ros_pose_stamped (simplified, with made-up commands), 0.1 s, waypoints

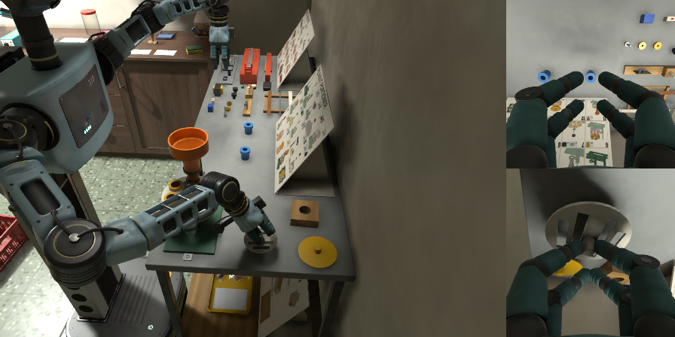R 585 -155 919, 47 19 -86, -38 93 0, 8, tips 18 -14 131, 19 10 131, -19 5 131, -19 -6 131. L 407 399 1146, 0 -1 -100, 1 100 -1, 15, tips 19 16 131, 19 -15 131, -19 -15 131, -19 15 131. Base. Camera 588 -749 1631, -5 77 -64, 100 6 0
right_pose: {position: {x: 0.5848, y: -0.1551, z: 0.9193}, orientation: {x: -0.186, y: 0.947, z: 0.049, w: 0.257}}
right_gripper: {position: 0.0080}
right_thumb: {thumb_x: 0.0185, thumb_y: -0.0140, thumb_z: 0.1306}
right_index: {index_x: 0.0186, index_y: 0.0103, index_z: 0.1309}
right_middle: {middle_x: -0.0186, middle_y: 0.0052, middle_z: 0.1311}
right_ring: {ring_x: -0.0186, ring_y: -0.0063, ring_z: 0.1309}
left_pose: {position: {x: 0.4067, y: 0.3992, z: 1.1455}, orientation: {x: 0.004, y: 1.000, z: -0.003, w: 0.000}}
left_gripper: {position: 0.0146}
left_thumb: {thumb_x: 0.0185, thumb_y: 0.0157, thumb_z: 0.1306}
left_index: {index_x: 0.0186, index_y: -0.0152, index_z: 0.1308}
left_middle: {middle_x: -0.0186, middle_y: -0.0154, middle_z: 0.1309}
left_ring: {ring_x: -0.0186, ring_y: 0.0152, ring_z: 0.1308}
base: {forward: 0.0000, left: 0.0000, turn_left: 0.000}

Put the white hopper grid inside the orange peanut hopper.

right_pose: {position: {x: 0.5728, y: -0.1481, z: 0.9601}, orientation: {x: -0.191, y: 0.948, z: 0.046, w: 0.251}}
right_gripper: {position: 0.0000}
right_thumb: {thumb_x: 0.0185, thumb_y: -0.0084, thumb_z: 0.1285}
right_index: {index_x: 0.0186, index_y: 0.0006, index_z: 0.1268}
right_middle: {middle_x: -0.0186, middle_y: -0.0055, middle_z: 0.1263}
right_ring: {ring_x: -0.0186, ring_y: 0.0039, ring_z: 0.1259}
left_pose: {position: {x: 0.4067, y: 0.3996, z: 1.1456}, orientation: {x: 0.005, y: 1.000, z: -0.003, w: 0.001}}
left_index: {index_x: 0.0186, index_y: -0.0157, index_z: 0.1309}
left_middle: {middle_x: -0.0186, middle_y: -0.0155, middle_z: 0.1308}
left_ring: {ring_x: -0.0186, ring_y: 0.0149, ring_z: 0.1309}
base: {forward: 0.0000, left: -0.0006, turn_left: 0.000}
